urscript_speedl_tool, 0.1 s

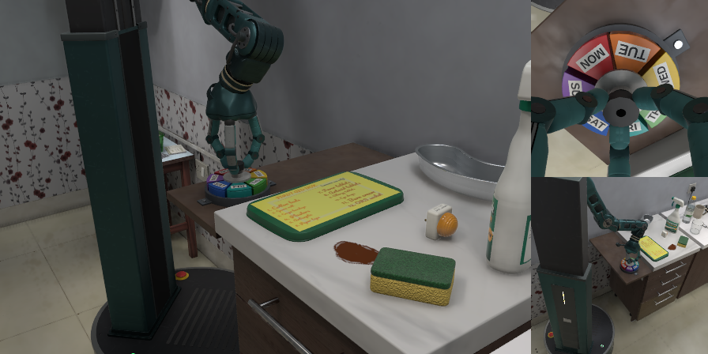R -72 364 989, 0 100 0, 83 0 -55, 24, tips 0 -19 152, 19 11 152, -18 10 152. Base. Camera 391, -1 37 93, 100 4 0

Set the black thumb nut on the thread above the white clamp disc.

speedl(in_tool([0.004, -0.003, 0.002, -0.01, -0.01, 2.26]), a=5)
rq_move(238)
set_thumb([0.000, 0.000, 0.000])
set_index([0.008, -0.001, 0.009])
set_middle([0.000, 0.000, 0.000])
set_base([0.000, 0.000, 0.00])
